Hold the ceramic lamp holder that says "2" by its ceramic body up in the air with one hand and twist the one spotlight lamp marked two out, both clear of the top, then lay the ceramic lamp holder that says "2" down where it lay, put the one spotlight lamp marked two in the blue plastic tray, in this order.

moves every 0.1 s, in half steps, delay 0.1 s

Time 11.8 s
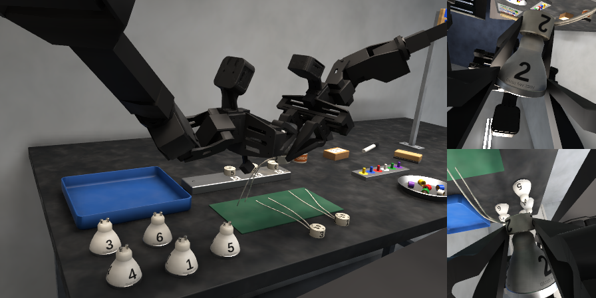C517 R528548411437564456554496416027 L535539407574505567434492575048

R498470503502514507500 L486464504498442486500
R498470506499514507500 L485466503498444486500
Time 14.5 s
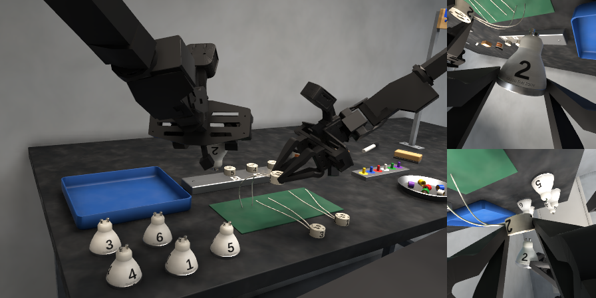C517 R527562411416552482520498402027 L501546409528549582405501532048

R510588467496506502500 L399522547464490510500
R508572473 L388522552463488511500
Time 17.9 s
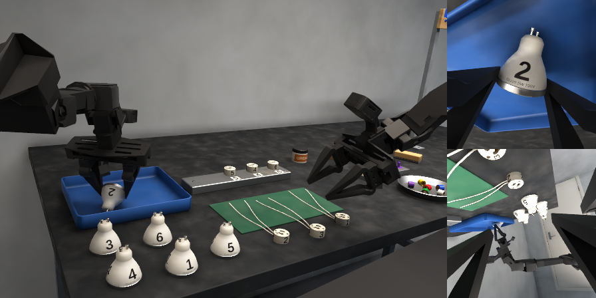C517 R544561408416551484517496401066 L453580428497596528403491521048

hold
L499492502502500501518
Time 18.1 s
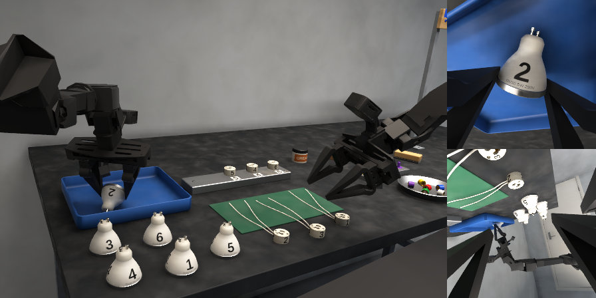C517 R544561408416551484517496401066 L453581428497596527403491521049

hold
hold
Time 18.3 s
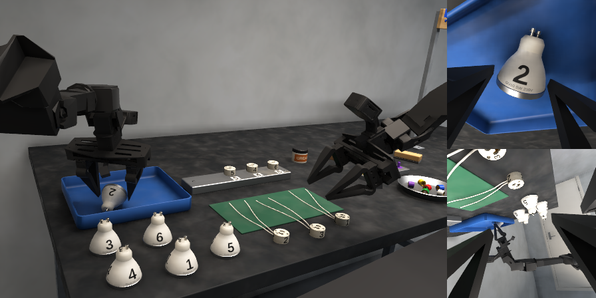C517 R544561408416551484517496401066 L452581427496596527403491521066

hold
L501482506
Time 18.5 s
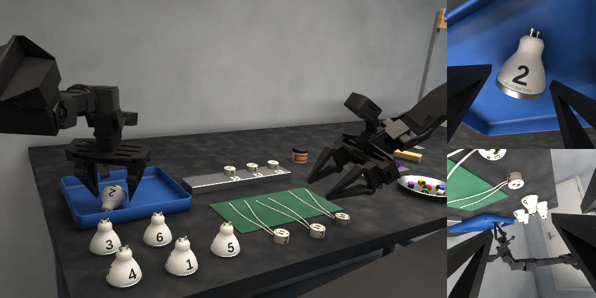C517 R544561408416551484517496401066 L452582427496596527403491521066

L501460511508500499500
L500434516514500498500
L503408515522500495500
L504380514531502494500
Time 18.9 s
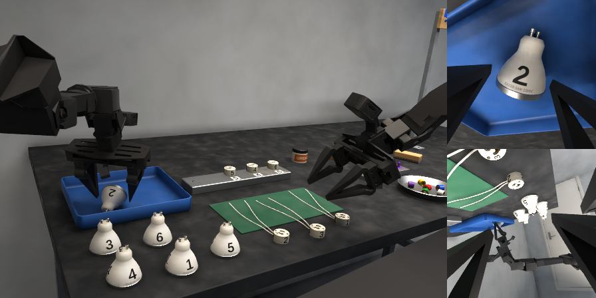C517 R544561408416551484517496401066 L453581427497596528403491521066

L505350504540504491500
L501338488545504492500
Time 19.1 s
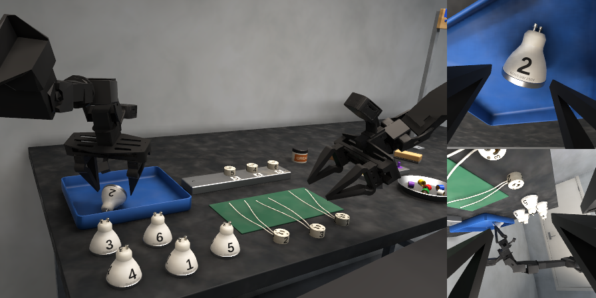C517 R544561408416551484517496401066 L453574427499594534403491522066

L500346474543502491500
L498364470539500493500
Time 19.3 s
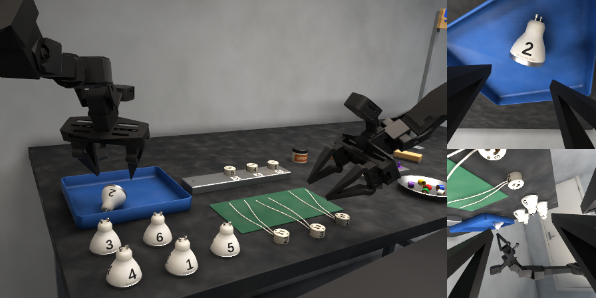C517 R544561408416551484517496401066 L454565425502590544403492522066

L497398478
L499428489520500498500
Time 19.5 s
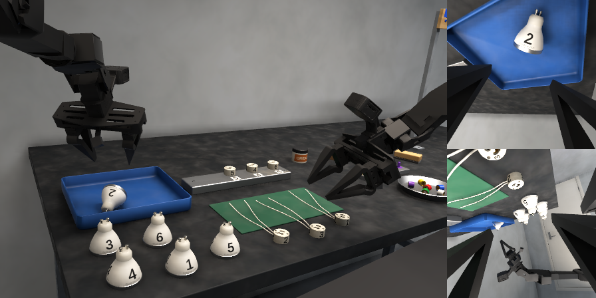C517 R544561408416551484517496401066 L453559423503587550403492521066

hold
hold
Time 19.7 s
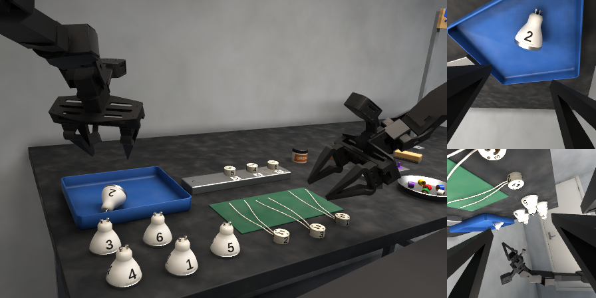C517 R544561408416551484517496401066 L453558422504586551403492521066

hold
hold
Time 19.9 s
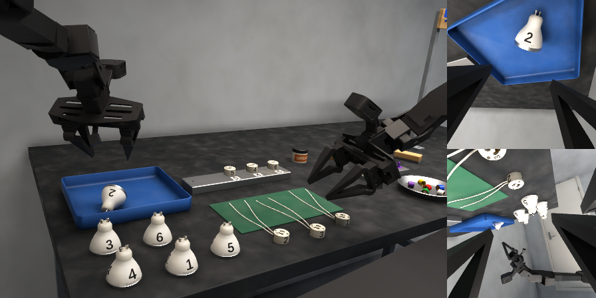C517 R544561408416551484517496401066 L453558422504586551403492521066

hold
hold
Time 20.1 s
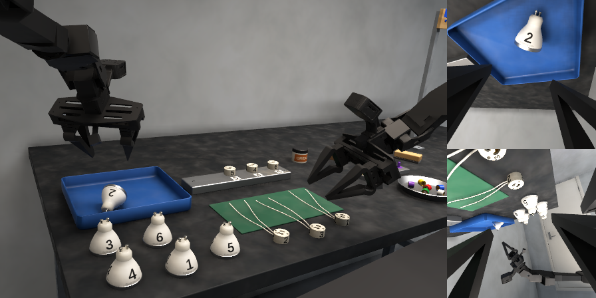C517 R544561408416551484517496401066 L453558422504586551403492521066

hold
hold
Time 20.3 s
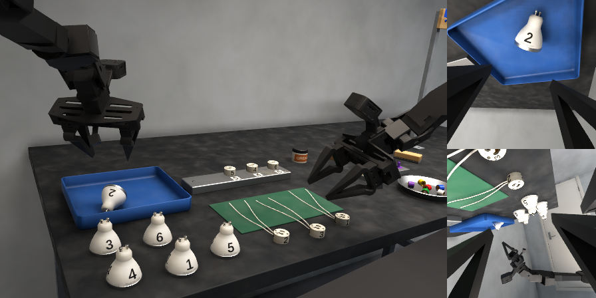C517 R544561408416551484517496401066 L453558422504586551403492521066

hold
hold
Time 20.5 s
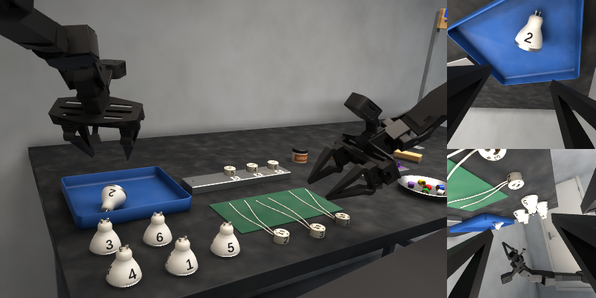C517 R544561408416551484517496401066 L453558422504586551403492521066

done
